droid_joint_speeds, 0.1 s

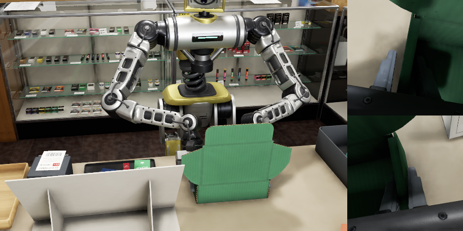R joints 43 30 -66 97 21 -75 64, 515 -119 31, 55 -1 -83, -3 -100 0, 9. L joints 41 23 -62 92 15 -80 54, 523 107 23, 55 8 -83, -4 -99 -12, 26. Torso joints 445. Base. Camera 1477 -344 818, -87 14 -47, 15 99 0

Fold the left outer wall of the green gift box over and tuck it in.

[0.00, 0.00, 0.00, 0.00, 0.00, 0.00, 0.00, 1.00, -0.02, 0.00, 0.00, -0.01, -0.01, 0.02, 0.01, 0.77, -0.001, 0.000, 0.000, 0.00]
